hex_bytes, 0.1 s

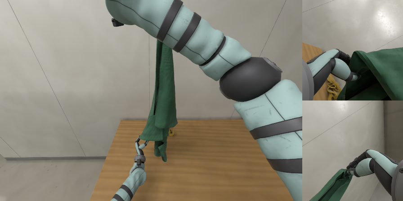R 43 -72 436, 41 53 74, 26 -85 47, 0, tips 11 34 105, 18 42 105, 2 41 103. L -31 501 454, 63 -42 65, 72 0 -70, 22, tips 13 -19 105, 17 -54 106, 4 -53 105. Base. Head 0 28. Camera 785, 0 47 88, 100 0 0

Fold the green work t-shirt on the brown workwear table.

800800800800800800FFF800800800800800800800800800800800800800800800D7D8017EF80080081680180A813800800800800800800
